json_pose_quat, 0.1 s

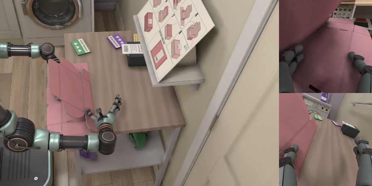R 529 -111 880, 6 97 -24, 92 4 40, 126, tips 0 -72 146, 12 74 147, -12 74 147. L 387 31 818, 40 -83 -39, -91 -40 -9, 104, tips 0 62 145, 12 -59 146, -12 -60 147. Base. Camera 421 -941 1967, 20 62 -76, 98 -19 10
{"right": {"position": [0.529, -0.111, 0.880], "rotation": [0.320, -0.446, -0.648, -0.528], "gripper": 0.126, "thumb": [0.000, -0.072, 0.146], "index": [0.012, 0.074, 0.147], "middle": [-0.012, 0.074, 0.147]}, "left": {"position": [0.387, 0.031, 0.818], "rotation": [0.270, 0.683, -0.477, 0.483], "gripper": 0.104, "thumb": [0.000, 0.062, 0.145], "index": [0.012, -0.059, 0.146], "middle": [-0.012, -0.060, 0.147]}, "base": [0.000, 0.000, 0.000]}

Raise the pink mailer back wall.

{"right": {"position": [0.529, -0.112, 0.876], "rotation": [0.322, -0.449, -0.647, -0.525], "thumb": [0.000, -0.081, 0.143], "middle": [-0.012, 0.075, 0.147]}, "left": {"position": [0.387, 0.032, 0.807], "rotation": [0.262, 0.689, -0.478, 0.477], "gripper": 0.103, "thumb": [0.000, 0.060, 0.146], "index": [0.012, -0.060, 0.146], "middle": [-0.012, -0.061, 0.147]}}
